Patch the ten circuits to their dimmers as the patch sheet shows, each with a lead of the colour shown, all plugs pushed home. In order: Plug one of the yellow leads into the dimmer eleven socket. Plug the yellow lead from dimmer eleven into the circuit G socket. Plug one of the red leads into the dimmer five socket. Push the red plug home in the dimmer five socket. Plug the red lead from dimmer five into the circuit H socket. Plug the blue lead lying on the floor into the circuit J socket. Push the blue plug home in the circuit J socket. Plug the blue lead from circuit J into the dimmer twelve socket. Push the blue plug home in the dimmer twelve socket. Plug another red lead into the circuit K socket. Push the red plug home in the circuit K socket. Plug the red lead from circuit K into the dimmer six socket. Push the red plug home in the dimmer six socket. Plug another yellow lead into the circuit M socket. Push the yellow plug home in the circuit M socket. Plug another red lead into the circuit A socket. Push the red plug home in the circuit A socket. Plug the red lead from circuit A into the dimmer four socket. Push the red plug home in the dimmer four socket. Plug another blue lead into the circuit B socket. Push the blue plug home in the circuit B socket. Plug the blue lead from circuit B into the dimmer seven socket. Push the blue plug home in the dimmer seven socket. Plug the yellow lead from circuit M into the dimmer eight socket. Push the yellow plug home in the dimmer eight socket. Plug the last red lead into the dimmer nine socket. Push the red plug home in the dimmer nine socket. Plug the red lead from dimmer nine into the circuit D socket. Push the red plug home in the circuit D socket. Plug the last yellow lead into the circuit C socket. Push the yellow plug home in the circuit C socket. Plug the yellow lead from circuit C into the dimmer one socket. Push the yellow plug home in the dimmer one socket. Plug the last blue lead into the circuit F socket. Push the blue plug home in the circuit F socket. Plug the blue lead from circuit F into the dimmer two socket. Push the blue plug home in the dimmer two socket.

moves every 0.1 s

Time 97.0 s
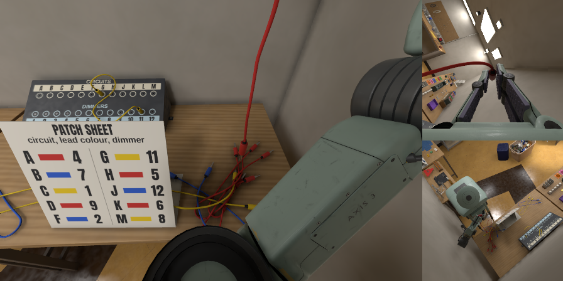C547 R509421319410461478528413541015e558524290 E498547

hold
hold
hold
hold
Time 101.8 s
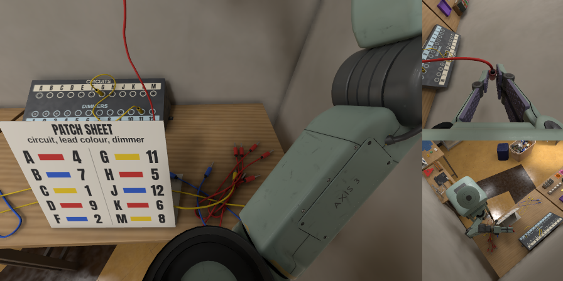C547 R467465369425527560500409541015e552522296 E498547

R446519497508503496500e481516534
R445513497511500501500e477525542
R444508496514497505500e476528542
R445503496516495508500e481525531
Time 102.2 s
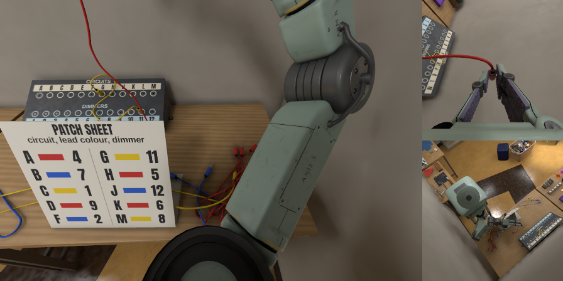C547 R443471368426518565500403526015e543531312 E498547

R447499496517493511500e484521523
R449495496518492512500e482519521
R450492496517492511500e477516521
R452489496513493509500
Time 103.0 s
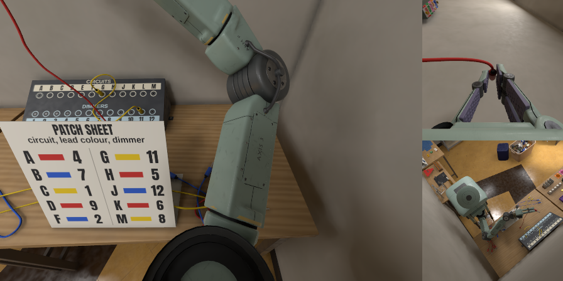C547 R402464365416477549521403491015e521538327 E498547

R483491500503499501500
R488494500502500501500e486501503
R492496500502500500500e487505505
R496498500e490507505
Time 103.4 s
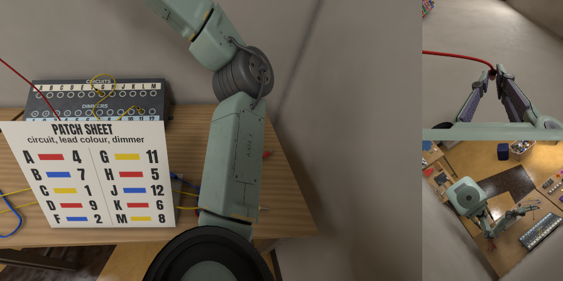C547 R396461365416475547522403488015e514537328 E498547

R498499500e493506504
Re495505503
hold
hold
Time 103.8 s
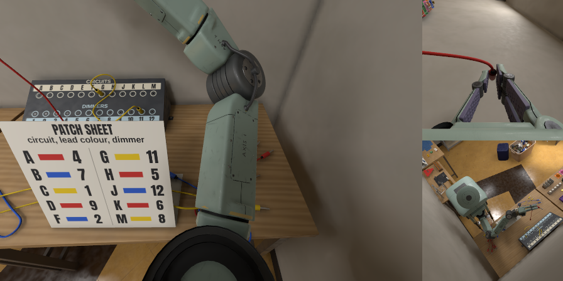C547 R395461365416475547522403488015e511539330 E498547

hold
hold
hold
hold
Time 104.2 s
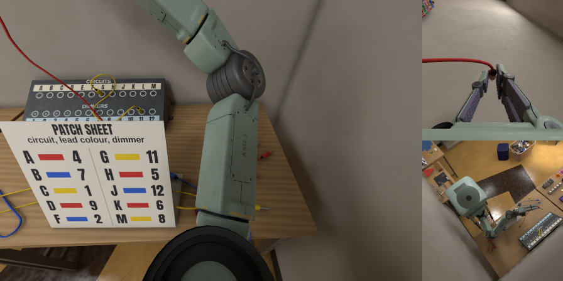C547 R395461365416475547522403488015e512539330 E498547

hold
hold
hold
hold
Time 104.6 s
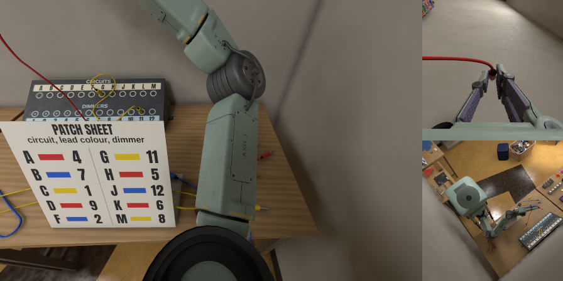C547 R395461365416475547522403488015e512539330 E498547

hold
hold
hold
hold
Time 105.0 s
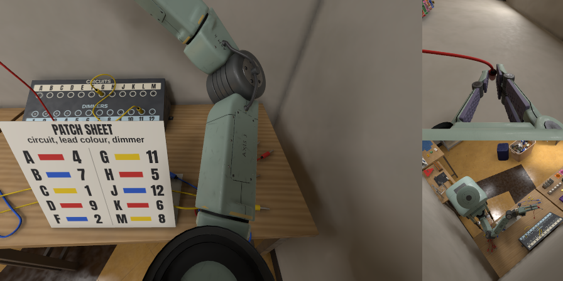C547 R395461365416475547522403488015e512539330 E498547

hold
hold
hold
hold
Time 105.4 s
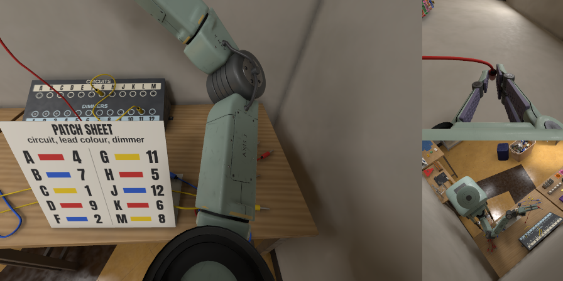C547 R395461365416475547522403488015e512539330 E498547

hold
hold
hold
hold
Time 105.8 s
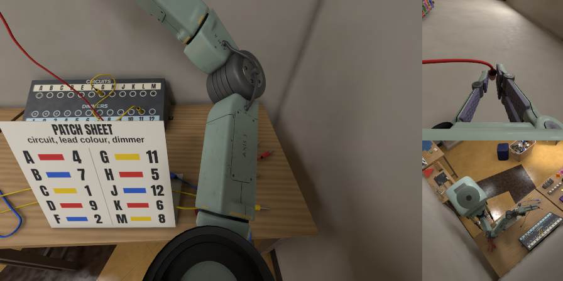C547 R395461365416475547522403488015e512539330 E498547

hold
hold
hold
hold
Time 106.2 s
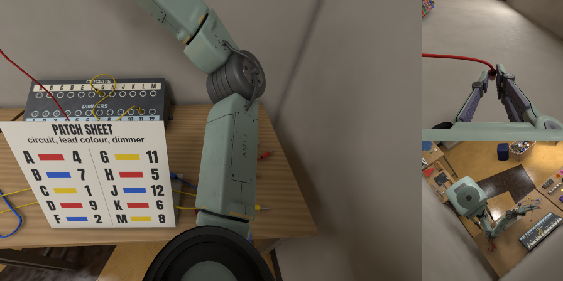C547 R395461365416475547522403488015e512539330 E498547

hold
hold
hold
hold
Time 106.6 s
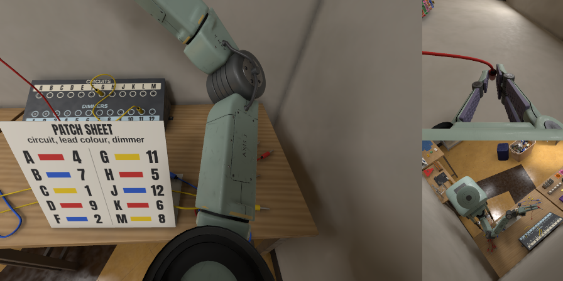C547 R395461365416475547522403488015e512539330 E498547

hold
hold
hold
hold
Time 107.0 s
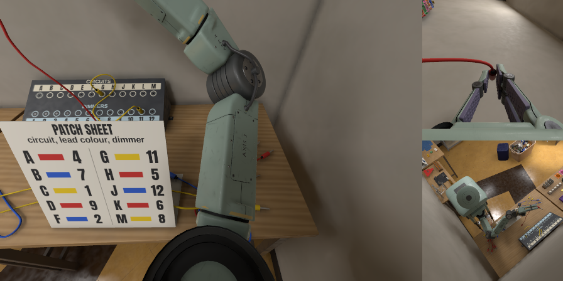C547 R395461365416475547522403488015e512539330 E498547

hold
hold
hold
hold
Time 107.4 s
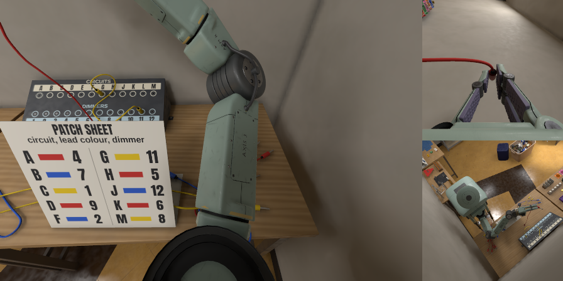C547 R395461365416475547522403488015e512539330 E498547

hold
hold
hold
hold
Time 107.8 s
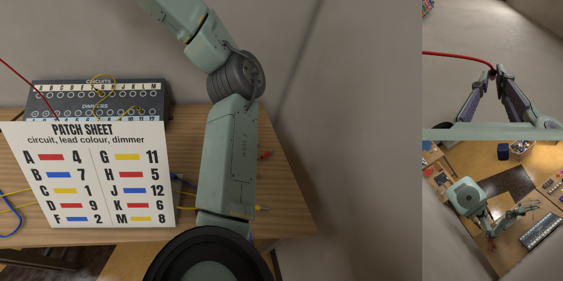C547 R395461365416475547522403488015e512539330 E498547

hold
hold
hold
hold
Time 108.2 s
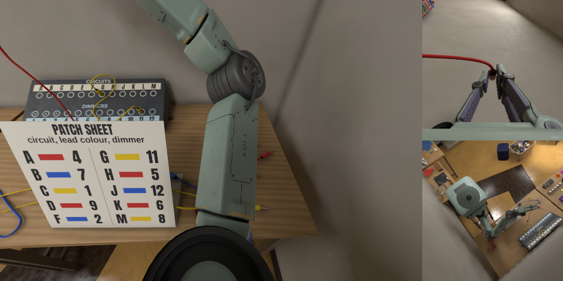C547 R395461365416475547522403488015e512539330 E498547

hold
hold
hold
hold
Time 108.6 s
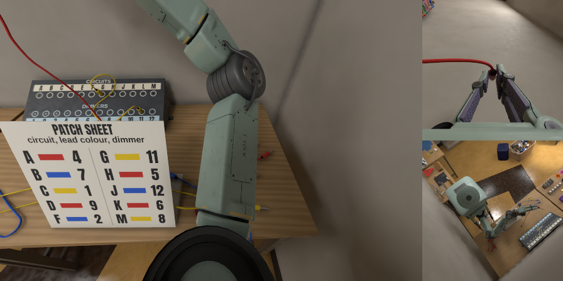C547 R395461365416475547522403488015e512539330 E498547

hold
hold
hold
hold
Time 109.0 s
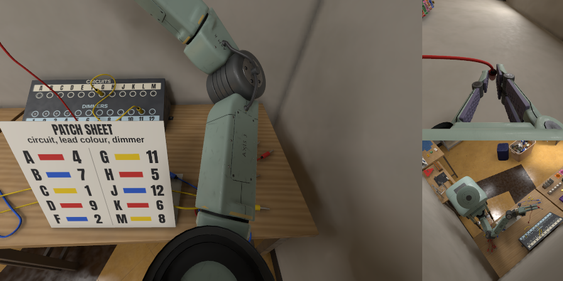C547 R395461365416475547522403488015e512539330 E498547

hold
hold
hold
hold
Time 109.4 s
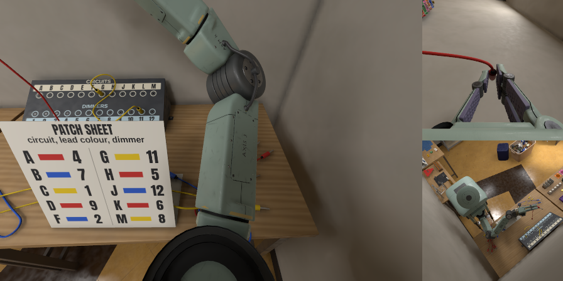C547 R395461365416475547522403488015e512539330 E498547

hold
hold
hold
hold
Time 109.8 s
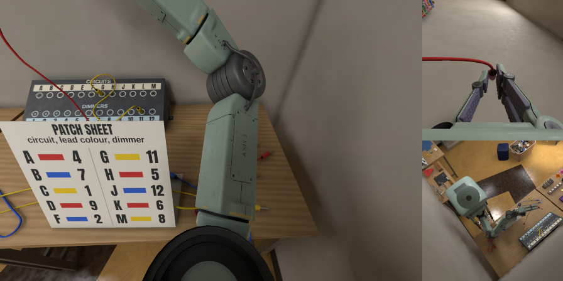C547 R395461365416475547522403488015e512539330 E498547

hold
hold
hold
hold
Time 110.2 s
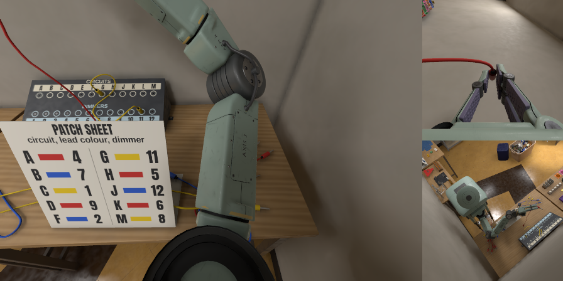C547 R395461365416475547522403488015e512539330 E498547

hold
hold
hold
R505502500
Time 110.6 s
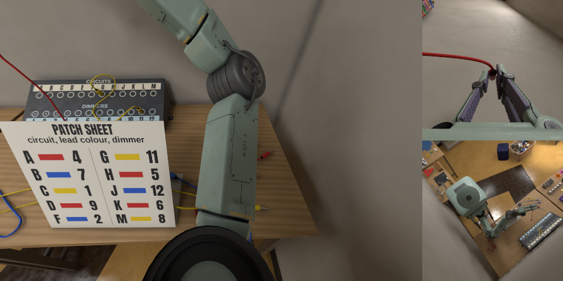C547 R395461365416475547522403488015e512539330 E498547

R512505500
R522509500499500499500
R532513500497500498500
R542518498495500496500
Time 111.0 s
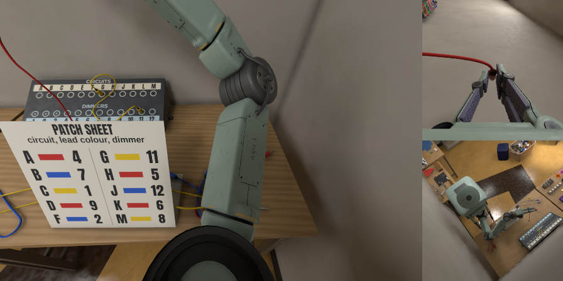C547 R404464365416477548521403489015e520543329 E498547

R550524499492501494500
R551528498488501492500
R550532498484501490500
R546536497481501490500
